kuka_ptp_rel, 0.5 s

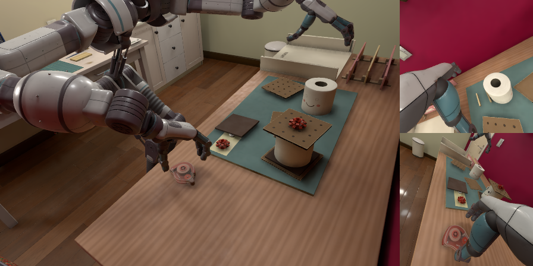R joints 73 90 -49 106 113 -54 -46, 604 -496 870, 0 -1 -100, 60 80 0, 96, tips 21 0 154, 30 116 155, 6 116 154. L joints 108 35 -59 96 50 -91 50, 859 118 1022, 0 0 -100, -100 0 0, 119, tips 21 44 130, 30 -160 130, 6 -160 132. Torso joints 356. Base. Camera 951 -938 1396, -42 67 -61, 88 47 -9

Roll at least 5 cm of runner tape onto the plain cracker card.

R: PTP_REL {A1 -2.45, A2 -0.17, A3 -1.64, A4 0.84, A5 -0.80, A6 3.94, A7 -0.80}
R: GRIP(87.1)
R: SET_thumb({thumb_x -0.2, thumb_y 3.0, thumb_z 0.0})
R: SET_index({index_x 0.0, index_y -3.8, index_z 0.0})
R: SET_middle({middle_x 0.0, middle_y -6.9, middle_z 0.0})
